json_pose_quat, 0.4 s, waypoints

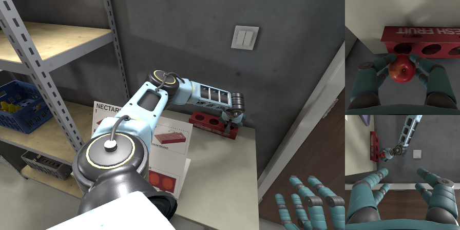R 399 119 285, 43 90 0, 0 0 100, 57, tips 19 -37 131, 19 37 131, -19 37 131, -19 -37 131. L 610 509 94, 45 35 -82, -62 78 -1, 25, tips 19 21 130, 19 -20 130, -19 -35 131, -19 34 131. Base. Head 65 40. Camera 91 79 640, 33 69 -64, 90 -43 0
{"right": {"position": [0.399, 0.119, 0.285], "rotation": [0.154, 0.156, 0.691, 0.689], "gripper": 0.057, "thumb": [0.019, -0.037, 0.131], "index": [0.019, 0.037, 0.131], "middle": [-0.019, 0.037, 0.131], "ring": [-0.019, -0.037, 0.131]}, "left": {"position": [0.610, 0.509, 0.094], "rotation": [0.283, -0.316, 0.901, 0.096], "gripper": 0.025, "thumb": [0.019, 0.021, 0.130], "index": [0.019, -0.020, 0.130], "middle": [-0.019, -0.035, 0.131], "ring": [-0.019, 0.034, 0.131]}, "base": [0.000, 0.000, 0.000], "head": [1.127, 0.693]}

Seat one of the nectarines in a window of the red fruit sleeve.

{"left": {"position": [0.609, 0.511, 0.064], "rotation": [0.283, -0.315, 0.901, 0.095], "gripper": 0.010, "thumb": [0.019, 0.016, 0.129], "index": [0.019, -0.013, 0.128], "middle": [-0.019, -0.020, 0.128], "ring": [-0.019, 0.020, 0.128]}, "base": [0.000, 0.001, -0.001], "head": [1.125, 0.694]}
